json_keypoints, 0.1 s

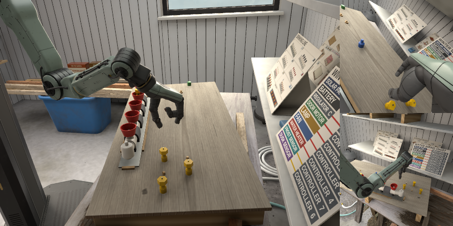R 556 -318 841, -1 1 -100, 99 12 -1, 27, tips 19 24 148, 20 89 150, 8 52 89, -14 48 80. Base. Camera 396 -1098 1264, 19 88 -44, 97 -24 -7
{"arm": {"points": [557.1, -318.9, 961.2, 532.7, -320.8, 841.4, 579.7, -315.1, 841.1], "thumb": [19.0, 24.0, 148.1], "index": [19.6, 88.7, 149.7], "middle": [7.8, 52.3, 89.4], "ring": [-13.6, 48.3, 79.6]}, "base": [0.0, 0.0, 0.000]}

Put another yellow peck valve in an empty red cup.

{"arm": {"points": [564.8, -368.0, 952.9, 541.7, -372.1, 832.9, 588.2, -362.9, 832.9], "thumb": [19.0, 24.4, 148.1], "index": [19.5, 88.7, 149.7], "middle": [7.9, 52.4, 89.6], "ring": [-13.5, 48.3, 79.4]}, "base": [0.1, 0.0, 0.000]}
